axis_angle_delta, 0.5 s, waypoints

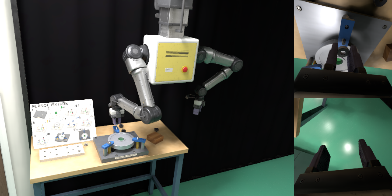R 93 -354 177, 0 0 -100, 64 -76 0, 66. L 146 290 146, 0 0 -100, 0 -100 0, 24. Base. Camera -1324 753 945, 84 -39 -37, -40 -91 7

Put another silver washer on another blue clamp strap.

right position: -0.1 0.1 0.1; rotation: 0.04 0.91 0.42 0.2
left position: 0.1 -0.3 -0.8; rotation: 0.37 0.82 0.44 0.1; gripper: 0.0
base: 0.0 0.1 0.0
